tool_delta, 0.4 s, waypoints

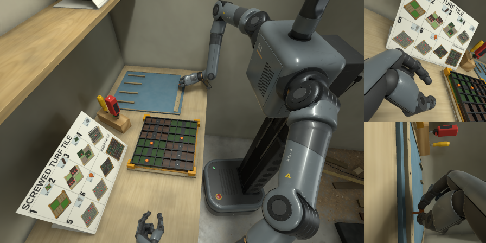R -11 825 1011, -64 61 46, -73 -31 -61, 0, tips 16 36 123, 24 57 124, 6 45 63, -14 43 56. L -102 718 153, 12 41 91, 98 -18 -5, 11, tips 17 -27 123, 25 -65 125, 6 -44 75, -13 -40 67. Base. Camera 1726, 0 77 63, 100 0 0

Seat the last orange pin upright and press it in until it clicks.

R502498502500500500500t503510497i499492497m500500500r500500500 L501499500500501501500t499501500i500500500m500500499r500500500 B500500500
